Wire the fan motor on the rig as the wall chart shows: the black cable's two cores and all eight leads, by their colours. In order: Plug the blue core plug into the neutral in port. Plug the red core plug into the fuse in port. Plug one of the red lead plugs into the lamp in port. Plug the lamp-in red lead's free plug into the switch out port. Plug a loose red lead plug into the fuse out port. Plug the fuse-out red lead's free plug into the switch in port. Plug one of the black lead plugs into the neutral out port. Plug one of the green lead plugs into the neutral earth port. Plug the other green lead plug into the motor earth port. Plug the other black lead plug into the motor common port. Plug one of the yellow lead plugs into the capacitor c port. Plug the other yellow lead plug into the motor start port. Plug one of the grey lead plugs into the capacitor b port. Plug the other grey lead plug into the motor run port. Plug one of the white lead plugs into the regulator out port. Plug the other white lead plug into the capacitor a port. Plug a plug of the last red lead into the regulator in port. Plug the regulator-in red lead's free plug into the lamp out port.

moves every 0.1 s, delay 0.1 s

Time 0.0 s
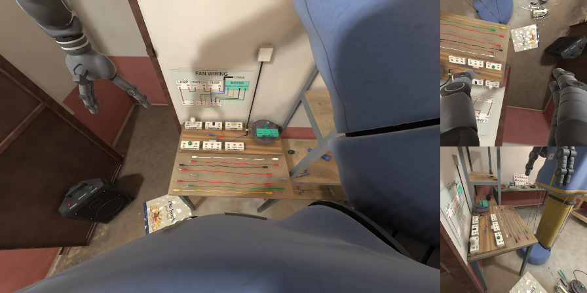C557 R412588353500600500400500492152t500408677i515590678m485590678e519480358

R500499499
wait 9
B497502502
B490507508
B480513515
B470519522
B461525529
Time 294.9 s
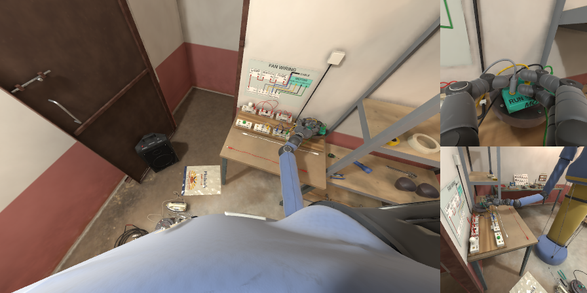C557 R665697427570509571571498430017t500480659i515519660m485519660e583685258

hold
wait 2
R499498499t500505500i500495500m500495500
hold
Rt500505500i500495500
Rt500501500i500495500m500495500
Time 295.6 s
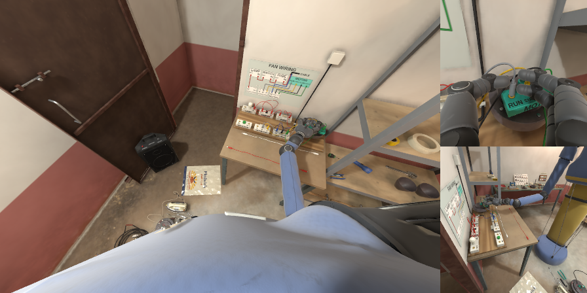C557 R665696427570509571571498430009t500484659i515515660m485515660e583685258

Rt500498499i500495500m500501500
Ri500495500m500501500
Ri500495500
Ri500495500
Ri500494500
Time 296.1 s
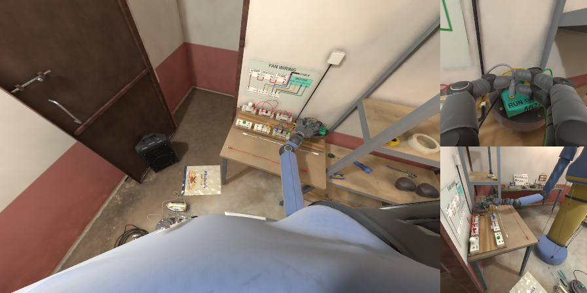C557 R665696427570509571571498430008t500482658i515509661m485515660e583685258

Rt500501500i500497499
Rt500507498i500496497m500495498
Rt500511495i500493495m500492496
hold
R499499500t500509496i500492496m500493497
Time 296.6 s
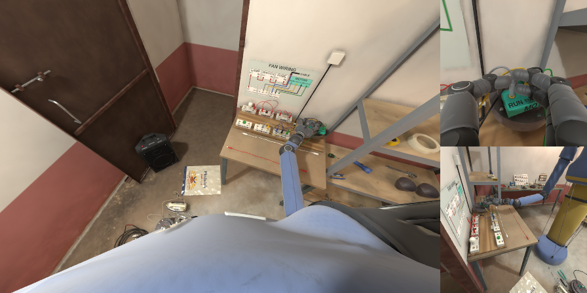C557 R665696427570509571571498430002t500485658i515506660m485513659e583685258

R499502500t500509496
R499506499t500508496i500493496
R499509498t500510495i500492495m500491496
R499512499t500511494i500490494m500489495
R499512499t500513493i500488493m500488494
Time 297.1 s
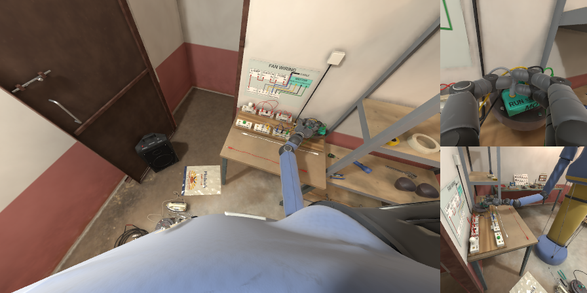C557 R665698428570509571571498430001t500486657i515505660m485513660e583686259

Rt500514492i500487492m500486493
R499505499t500516490i500486491m500485492
R500500499t500517490i500485491m500484492
R500498499
hold
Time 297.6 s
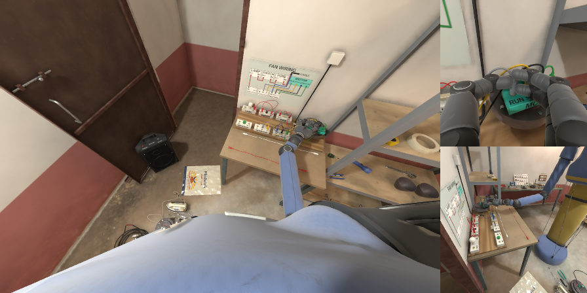C557 R665698428570510571571498430000t500487657i515504660m485513660e582686259

hold
hold
Ri500485490
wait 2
Rt500515491i500488492m500486493
Rt500506496i500499496m500495496
Rt500495500i500512499m500504499
Rt500491502i500515500m500508500
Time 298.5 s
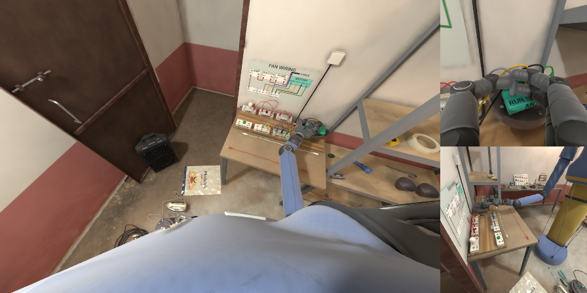C557 R665698428570509571571498430001t500487657i515507660m485513660e582686259

Rt500490502i500515500m500508501
Rt500492502i500509501
Rt500498500i500503500m500502500
Ri500499500
R496496497
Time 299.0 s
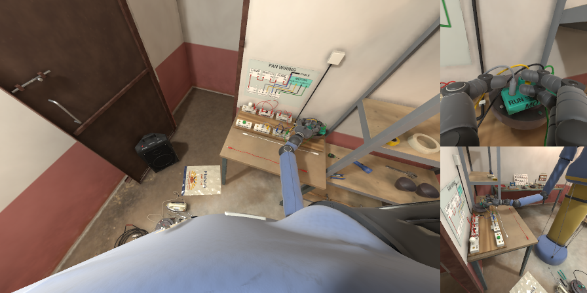C557 R665698428570509571571498430023t500477659i515522660m485521660e582686258

R493495493t500501500e501500495
R488493488e499501489
R482491482e494503483
R478486480e490504481
R477479482e490503484
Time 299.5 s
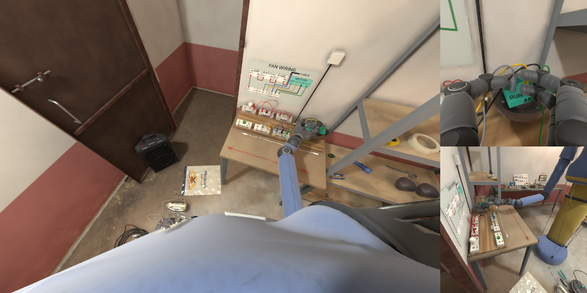C557 R659696422570509571571498430021t500478658i515521660m485521660e579687251

R473475486499496505500e495502480
R466475488496489516500e505500471
R457478489493486524500e509499471
R449480491491487526500e504499483
R441486495489490525500e492501499
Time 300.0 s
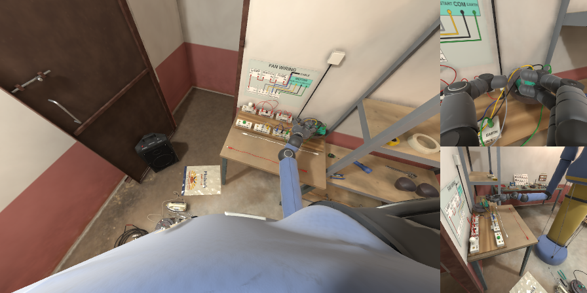C557 R641685416555529579579512440021t500478658i515521660m485521660e578687240

R438492498487494523500e480503514
R438496501487498521500e474504526
R438499503486501520500e477502534
R441502503486504518500e496498539
R446504504487506516500e524493543
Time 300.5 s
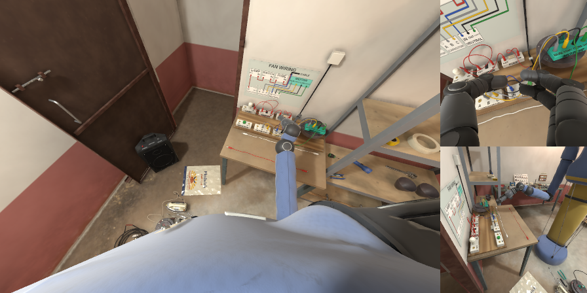C557 R609684416532562571574530440021t500478658i515521660m485521660e570688252

R453506504488507513500
R471504502492505508500
hold
R497499499
hold
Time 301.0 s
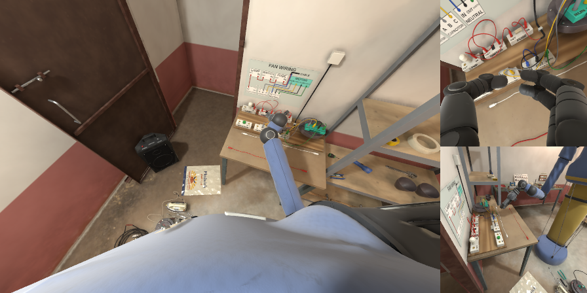C557 R593687417527575560564533430021t500478658i515521660m485521660e586684263

hold
hold
R487502501497503504500t500491500i500509500m500508500
R474505503494507507500t500485503i500517506m500517506
R467507504492509508500t500483510i500520513m500520513
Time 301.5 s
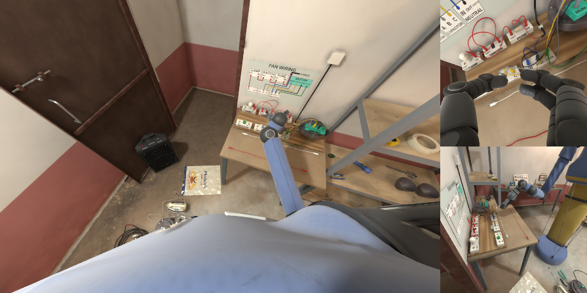C557 R590688418525578558561534428030t500473659i515525660m485525660e594681270

R467509504491510509500t500486512
R462512504489513511500i500508507m500507507
R457514504487516512500
R455516505487520513500
R454520506486523515500e465496540
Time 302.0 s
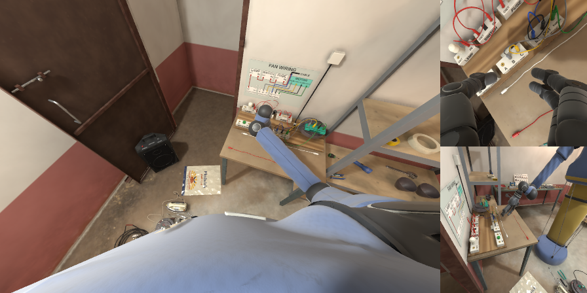C557 R570696420522590537535528411065t500456672i515544674m485543673e610665298

R459523505486525515500e453505529
R465525504487526514500e447510519
R473526503489527513500t500499500e450508514
R479526503490527512500e454505514
R486524502492523509500e459506508
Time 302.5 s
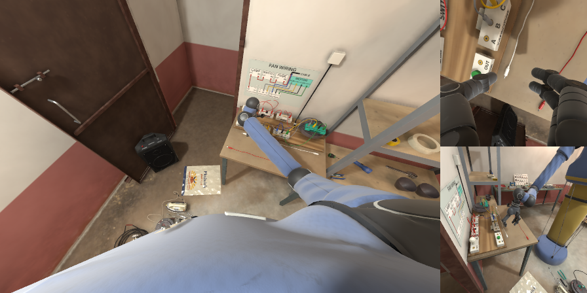C557 R553710423508599509485510402066t500456672i515544674m485543673e588667309

R490522501494517507500e461509500
R493519500497510504500e469509496
R496515499e478506497
R499509499e488503498
R500502499e493501500
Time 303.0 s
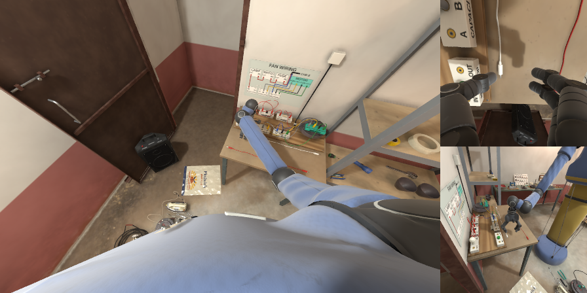C557 R549721423499600500463499407066t500455672i515544674m485543673e575670308

Re496500501
hold
R499498499
hold
hold
R499508499
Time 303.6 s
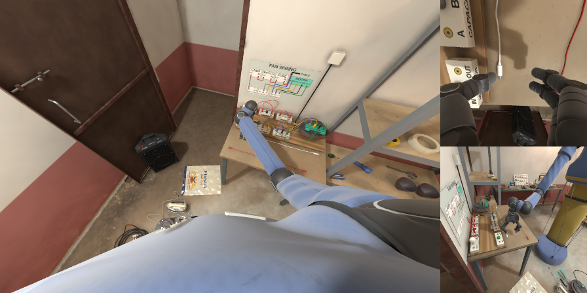C557 R549721423500600500464500407066t500455672i515544674m485543673e575671308

R498518499
R497519498
R497512499
R499507499
R499503499
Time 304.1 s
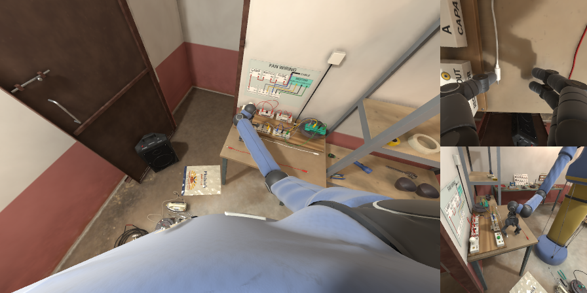C557 R548729423499600500464500407066t500455672i515544674m485543673e567672306

R500500499
hold
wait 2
R499498497
R498498496
R497498492
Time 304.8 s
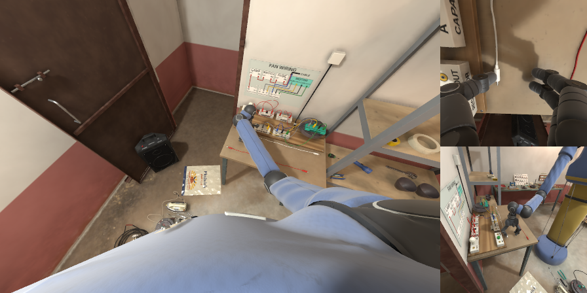C557 R548730423500600500464500407066t500455672i515544674m485543673e568673306

R496498489
R496499488
R495499488t500500501
R494499488
R494499488
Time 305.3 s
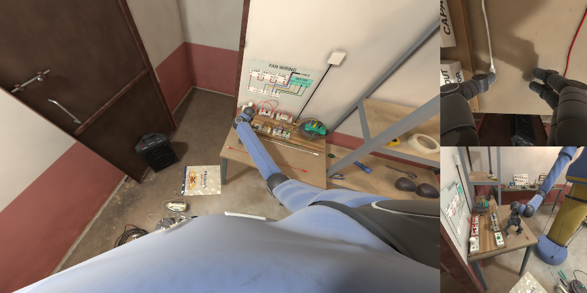C557 R547729419500600501464501407068t500453672i515544674m485543673e570674303

R497495493t500502500
R499491498
R500490501
hold
hold
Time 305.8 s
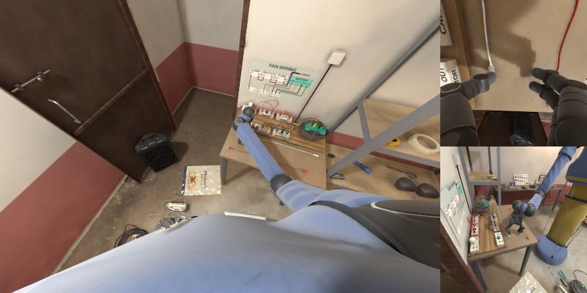C557 R545727416500600500464500407066t500455672i515544674m485543673e575674302

hold
hold
R505498509501500502500t500502497i500495494m500496494
R510498518501499503500t500508491i500488487m500488487
R512498522501498504500t500511487i500488488m500489488
R511498521502498504500t500509490i500490493m500490493
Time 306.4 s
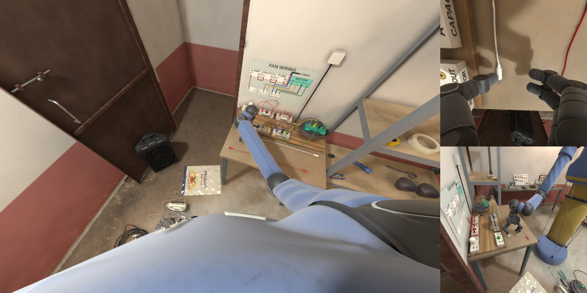C557 R549727422496600501465499406047t500463664i515533662m485533662e568673305

R506498513t500505495i500492498m500492498
Rt500503498i500494499
Rt500503500i500494500m500495500
Rt500505501i500495500m500495500
Rt500506501
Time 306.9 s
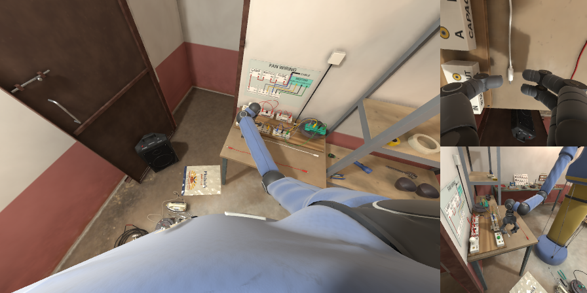C557 R551727426493600502466500406029t500471659i515523660m485523660e564673306

hold
Rt500504500
Rt500500498i500498499m500498499
R500499499t500502499i500498500m500499500
R501504499t500502499i500497499m500497499
R501509499t500508497i500494497m500493497
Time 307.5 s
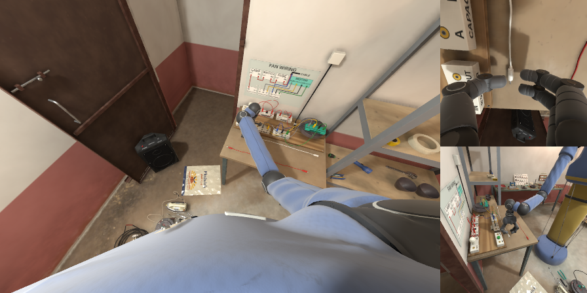C557 R551727426494600503466500406021t500476658i515520660m485520660e563673306

R500512499t500501500i500499500m500499500
R499511499t500500501i500502501m500502501
R499509499
R499506499
R499503499
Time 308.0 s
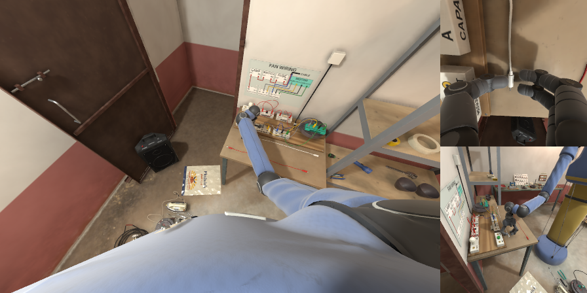C557 R552734426493600502466500406017t500479658i515519660m485519660e557674305

hold
hold
R501500499t500499501
R502500498
hold
